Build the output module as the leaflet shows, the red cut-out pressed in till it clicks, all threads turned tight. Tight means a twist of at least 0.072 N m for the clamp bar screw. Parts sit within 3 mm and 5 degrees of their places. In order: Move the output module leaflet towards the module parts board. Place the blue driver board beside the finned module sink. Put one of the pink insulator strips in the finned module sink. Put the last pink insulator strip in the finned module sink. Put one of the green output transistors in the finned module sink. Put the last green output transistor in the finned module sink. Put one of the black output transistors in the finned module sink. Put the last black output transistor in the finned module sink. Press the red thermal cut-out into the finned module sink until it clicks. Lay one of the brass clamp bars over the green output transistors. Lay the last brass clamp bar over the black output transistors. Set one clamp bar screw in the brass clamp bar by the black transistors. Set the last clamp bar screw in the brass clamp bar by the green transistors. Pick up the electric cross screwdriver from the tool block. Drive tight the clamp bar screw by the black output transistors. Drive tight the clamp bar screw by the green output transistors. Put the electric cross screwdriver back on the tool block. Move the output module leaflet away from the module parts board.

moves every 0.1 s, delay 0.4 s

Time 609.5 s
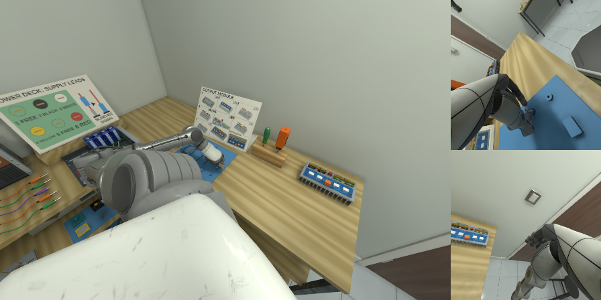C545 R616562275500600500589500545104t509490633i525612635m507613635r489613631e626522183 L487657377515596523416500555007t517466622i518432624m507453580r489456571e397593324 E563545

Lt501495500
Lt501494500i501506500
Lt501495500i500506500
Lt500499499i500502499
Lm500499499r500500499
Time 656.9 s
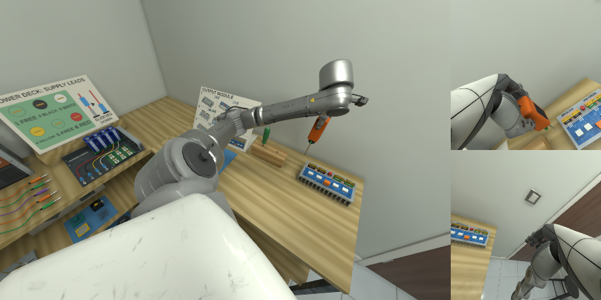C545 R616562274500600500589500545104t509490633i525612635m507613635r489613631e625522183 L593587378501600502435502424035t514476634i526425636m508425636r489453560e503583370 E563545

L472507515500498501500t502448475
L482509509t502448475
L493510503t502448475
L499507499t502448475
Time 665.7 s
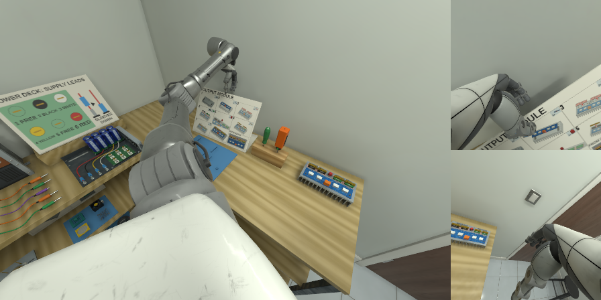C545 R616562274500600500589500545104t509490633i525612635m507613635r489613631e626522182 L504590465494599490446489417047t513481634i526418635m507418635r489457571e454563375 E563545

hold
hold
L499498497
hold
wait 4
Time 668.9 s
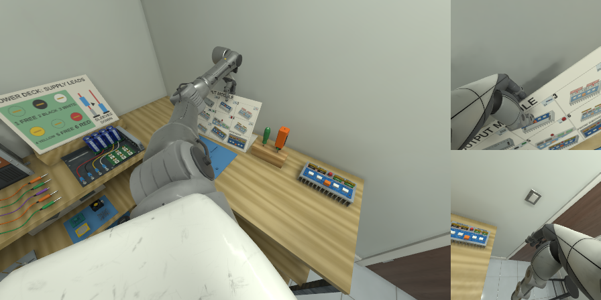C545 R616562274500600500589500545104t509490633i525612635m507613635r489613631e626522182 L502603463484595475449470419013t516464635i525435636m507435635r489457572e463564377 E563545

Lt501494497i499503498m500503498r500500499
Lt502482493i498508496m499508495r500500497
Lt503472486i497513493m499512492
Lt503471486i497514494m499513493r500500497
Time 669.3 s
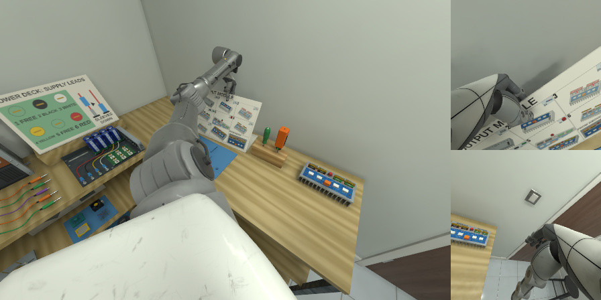C545 R616562274500600500589500545104t509490633i525612635m507613635r489613631e626522182 L502603463484595475449470419002t517459635i526441636m507441636r489457572e463564377 E563545

L499497497t503471486i496515493m499514492r500500497
L496494491t503472487r500500497
L492490485t503472487r500500497
L489488482t503472487r500499497
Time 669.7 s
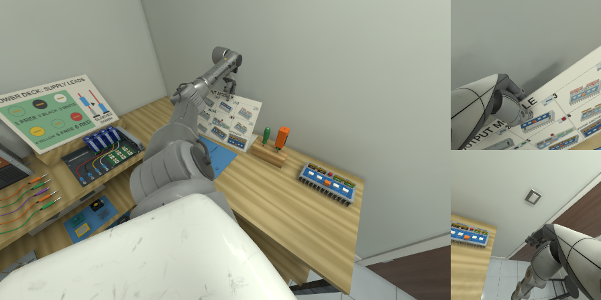C545 R616562274500600500589500545104t509490633i525612635m507613635r489613631e626522182 L502603463484595475449470419000t517456634i526442635m507442635r489457569e463564377 E563545

L488488481499500500500t503472487r500499497
L488487481t503472487i498514494r500499497
L489487481499500501500t503472487
L490485483t503471486r500499498
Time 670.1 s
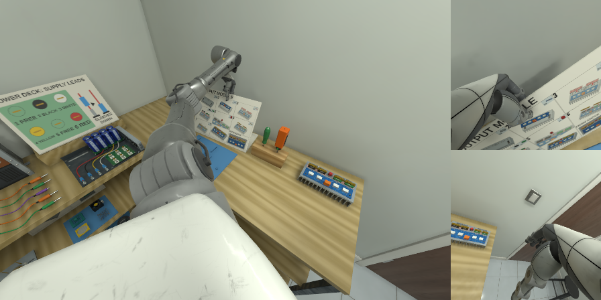C545 R616562274500600500589500545104t509490633i525612635m507613635r489613631e626522182 L500601460484595475449470419000t518456634i525442635m510443635r489456566e457565376 E563545

L490482485t504471486
L491480486t504471486r500498499
L491480486t504471486i496512495
L489481484499500500500t504471486
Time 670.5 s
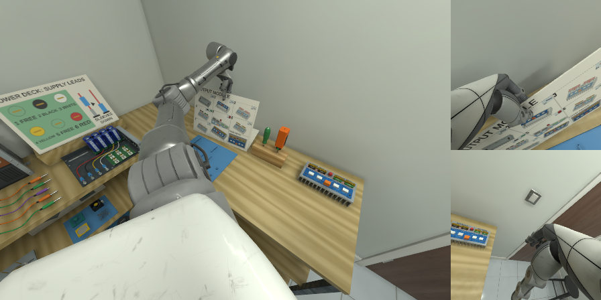C545 R616562274500600500589500545104t509490633i525612635m507613635r489613631e626522182 L496597453483595474449469419000t517456634i526443635m510443634r489455562e447564373 E563545

L488484482t504471486
L492490487499501501500t504471486i497513494m496514492
L497495494t504471486
L500497498499500500500t504471486
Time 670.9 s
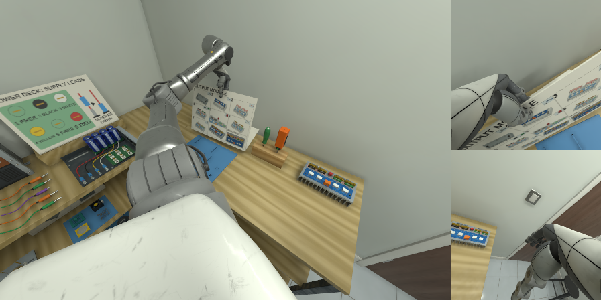C545 R616562274500600500589500545104t509490633i525612635m507613635r489613631e626522182 L492589448483595474450469419000t517456634i526443635m510443634r489453560e441562371 E563545

L500498498t505471486i496512495
Lt505470486
Lt505470486
Lt505471486i497513494
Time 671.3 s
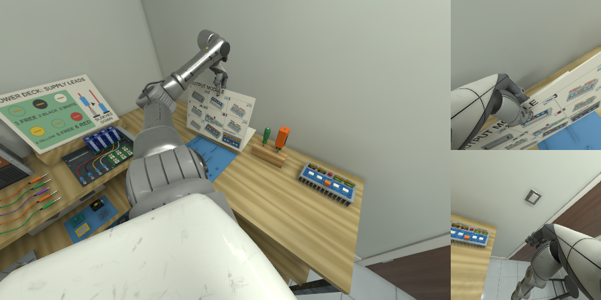C545 R616562274500600500589500545104t509490633i525612635m507613635r489613631e626522182 L489586443482595474449468420000t517456634i526443635m510443634r489453560e437562370 E563545

hold
hold
hold
hold
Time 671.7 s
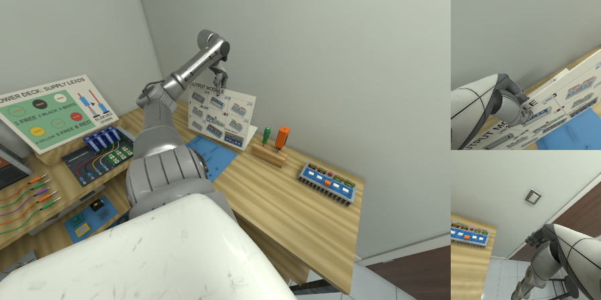C545 R616562274500600500589500545104t509490633i525612635m507613635r489613631e626522182 L489586443483595473449468420000t517456634i525443635m510443634r489453560e437562370 E563545

hold
hold
hold
hold
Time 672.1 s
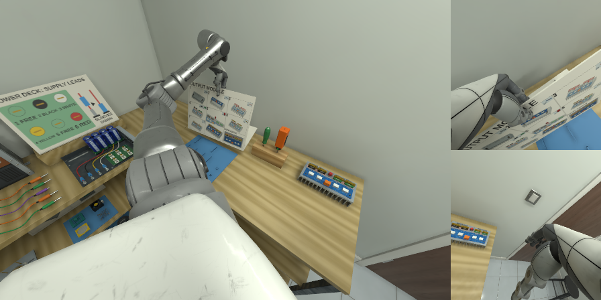C545 R616562274500600500589500545104t509490633i525612635m507613635r489613631e626522182 L489586443483595473449468420000t517456634i525443635m510443634r489453560e437562370 E563545

hold
hold
hold
hold
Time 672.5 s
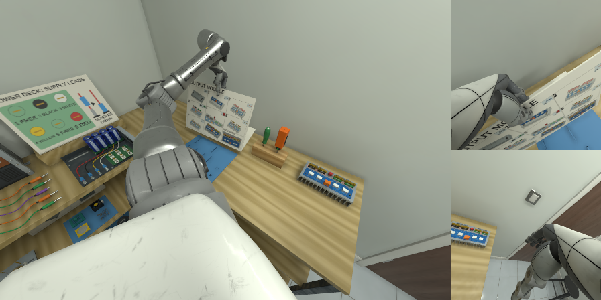C545 R616562274500600500589500545104t509490633i525612635m507613635r489613631e626522182 L489586443483595473449468420000t517456634i525443635m509443634r489453560e437562370 E563545

hold
L496497493499501501500
L492497486
L488497481499502501500e487502494
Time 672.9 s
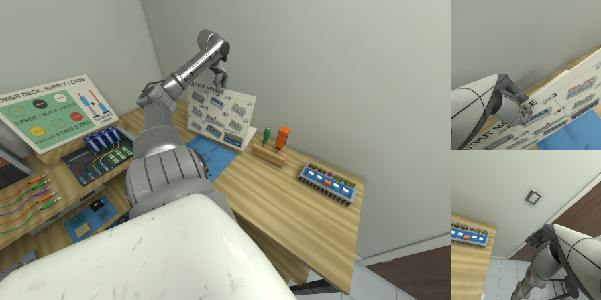C545 R616562274500600500589500545104t509490633i525612635m507613635r489613631e626522182 L489586443483595473449468420000t517456634i525443635m509443634r489453560e437562370 E563545

L485496477498502501500t506470486i497512495m496515492e484502492
L481495470497502501500e476497488
L480495463496503502500m498514493e468490483
L485494457496504503500i498514494m501510495e469486483
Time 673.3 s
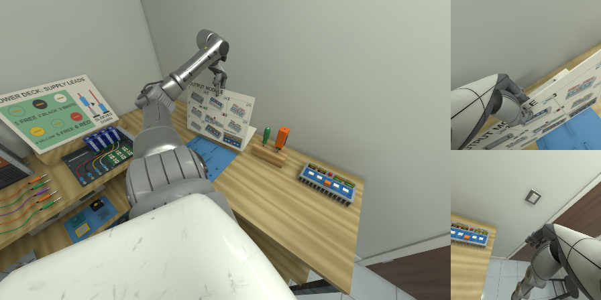C545 R616562274500600500589500545104t509490633i525612635m507613635r489613631e626522182 L487585441482594473449467421000t517456634i525443635m510443634r489453560e435563369 E563545

L493494455496504503500e473483484
L507495456496502502500t506470485m496513493e482483489
L519497459496501502500e493488496
L529498464i497512495m501512494e503491503
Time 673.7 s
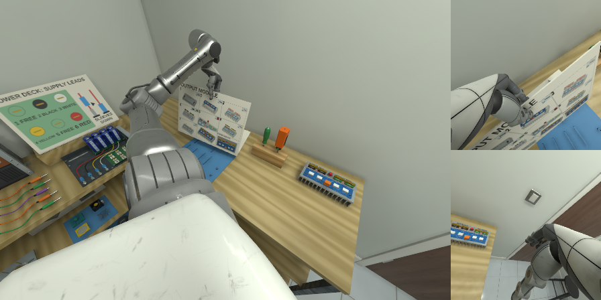C545 R616562274500600500589500545104t509490633i525612635m507613635r489613631e626522182 L480584429479593470447464424000t517456634i524442635m506444634r489453560e424562363 E563545

L535498469498500501500t505470485m505508496e510490508
L537498471498500500500t505471486i496514494m503508496e512485509
L537498471498500500500t505472486m499512493
L537498470498500500500t505472486m499514492
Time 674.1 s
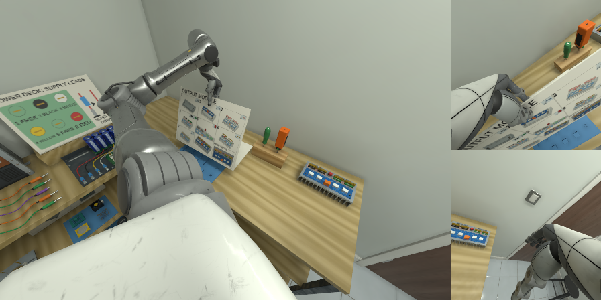C545 R616562274500600500589500545104t509490633i525612635m507613635r489613631e626522182 L482583411475591468445459427000t517456634i526443635m501443635r489453560e415558358 E563545

L537498471498500500500
L537497471t504472486i498515493m499513493
L537497471499500500500t505472486m496515492
L537498471499500500500t505471486i497514494m496514492
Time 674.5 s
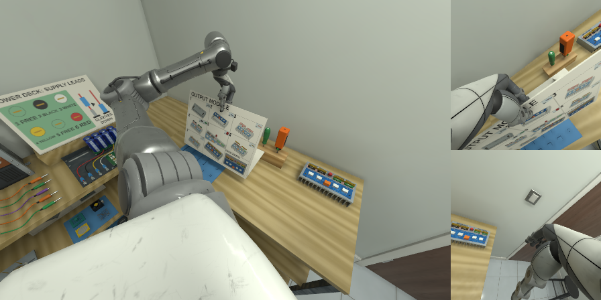C545 R616562274500600500589500545104t509490633i525612635m507613635r489613631e626523182 L497584398473590466446457428000t518455634i525442635m506442635r489453560e419553361 E563545

L537498471498499500500t505471486i496512495m498513493
L537498471498499500500t505471486m499512494
L536497471t505471486i497514495m501511495e537434494
L536497471499500500500t504471486i498515494m500511494e543434488
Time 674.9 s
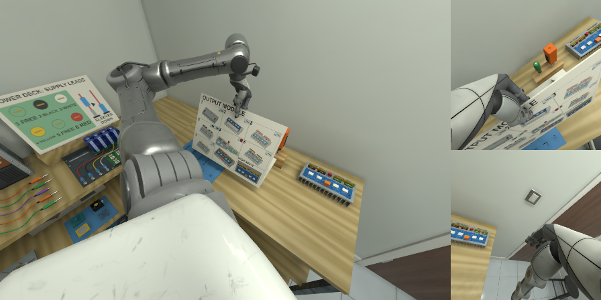C545 R616562274500600500589500545104t509490633i525612635m507613635r489613631e626523182 L513584387472589465446455429000t517456634i526443635m508443634r489453560e427542365 E563545

L536498470498499500500t504471486
L536498469498499500500t504471486i497514494m498512494
L534498469498500500500t504471486i496512495m498513493
L534499468498500500500t504470486i496510495
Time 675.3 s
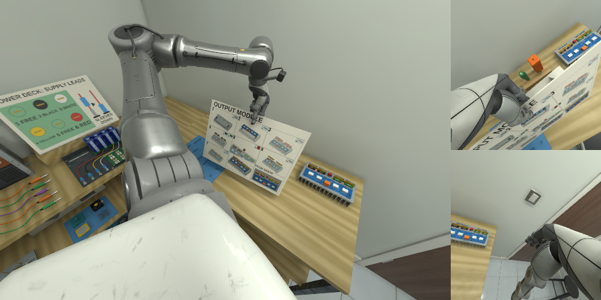C545 R616562274500600500589500545104t509490633i525612635m507613635r489613631e626522182 L528584375471588463447453430000t517456634i525442636m506443635r489453560e440518365 E563545

L533500468497499501500t504471486i496511495e547479488
L531501466497499501500t505471486m496515492e542492495
L529503465497499501500t505471486m496515492e536502500
L524505463t505471486i497513495m498513493e534501498
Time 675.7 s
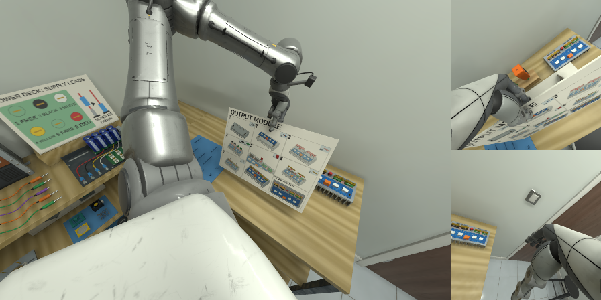C545 R616561274500600500589500545104t509490633i525612635m507613635r489613631e626522183 L543583362469587461447450431000t517456634i527443635m507442635r489453560e460496359 E563545

L518508461498500500500t505470485i497513494m501510495e531502497
L512509463498500500500t505470485e524503498
L506510467t505471486m498512494e520503497
L502510473t505471486i496512495e517500496
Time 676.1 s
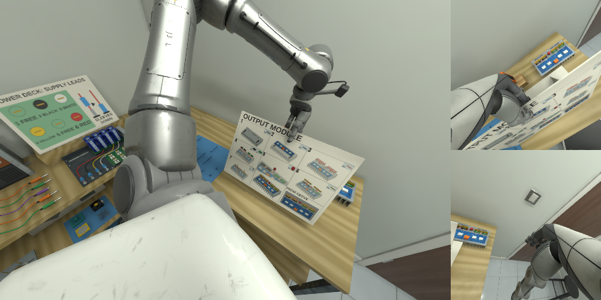C545 R616562275500600500589500545104t509490633i525612635m507613635r489613631e625522183 L557585348467585458449447433000t517456634i526442635m504443634r489453560e477492356 E563545

L500508478t504471486e515499496
L499506483t504471486m501511495
L499504487t504471486i496513494
Lt504471486i496514494
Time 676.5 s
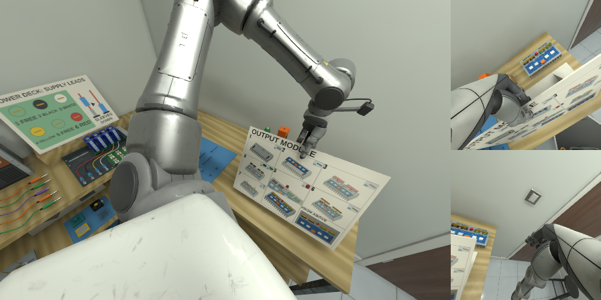C545 R616562274500600500589500545104t509490633i525612635m507613635r489613631e625522183 L562590333466584457449445434000t517456634i527443635m505442635r489453560e487492355 E563545

L500499498t504471486i497515494m501510495
L499499499t504471486
Lt504471486m500511494
Lt504471486i496513494m499512493
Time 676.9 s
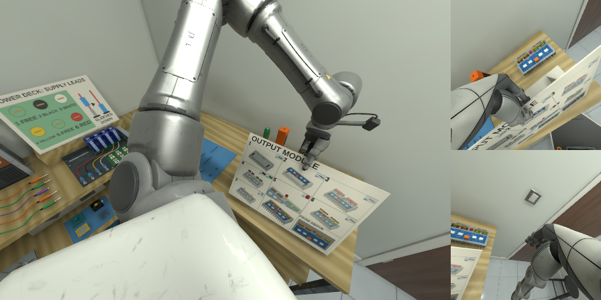C545 R616562274500600500589500545104t509490633i525612635m507613635r489613631e625522183 L563594325466584457449445434000t517456634i526442635m505443635r489453560e491491354 E563545

Lt504470486
Lt504471485
Lt504471485
Lt504471485
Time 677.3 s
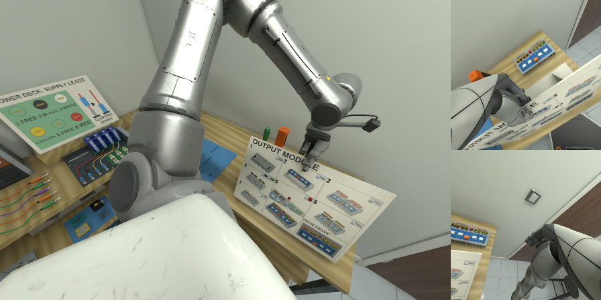C545 R616562275500600500589500545104t509490633i525612635m507613635r489613631e625522183 L562594325467584456449445434000t517456634i527443635m507442635r489453560e491491353 E563545

Lt504470486
Lt504471486
Lt504470486
Lt504470486
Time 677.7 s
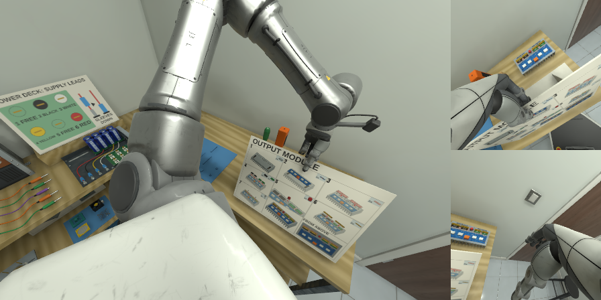C545 R616562275500600500589500545104t509490633i525612635m507613635r489613631e625522183 L563594325467584456449445434000t517456634i526443635m508443635r489453560e491491354 E563545

Lt504470486
L500499500t504470486
Lt504470486
Lt504470486
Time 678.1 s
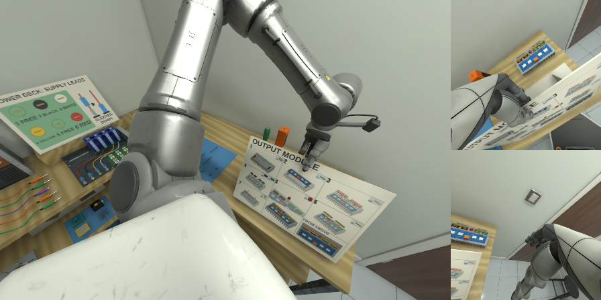C545 R616562274500600500589500545104t509490633i525612635m507613635r489613631e625522183 L563594325467584456449445434000t517457634i526443635m508443634r489453560e491491354 E563545

Lt504470486
Lt504470486
Lt504470486
Lt504470486
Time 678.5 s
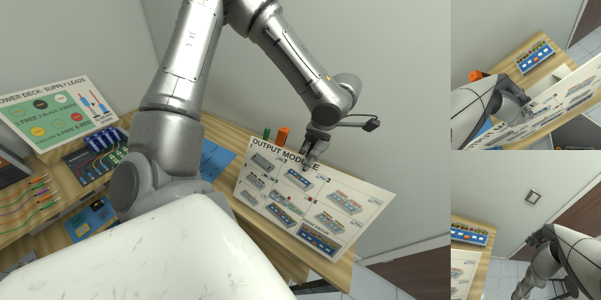C545 R616562275500600500589500545104t509490633i525612635m507613635r489613631e625522183 L563594325467584456449445434000t517456634i526443635m508443635r489453560e492492354 E563545

Lt504470485
Lt504470485
Lt504470485
Lt504470486
